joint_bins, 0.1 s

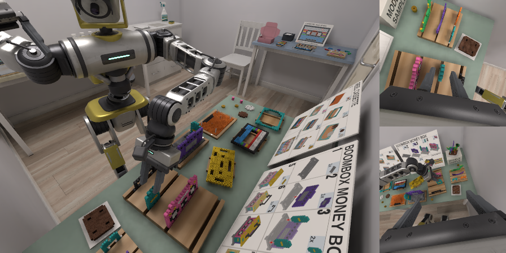R joints 59 144 -7 137 -27 61 9, 248 -255 1196, 64 23 -73, 26 -96 -8, 110. L joints 83 5 -85 76 -97 69 -2, 484 -115 906, 12 -38 -92, -95 -30 0, 36. Torso joints 366. Base. Camera 749 -209 1325, -59 50 -64, 63 77 3

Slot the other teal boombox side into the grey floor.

128 128 128 128 128 128 128 255 125 128 126 127 126 125 127 84 128 128 128 128
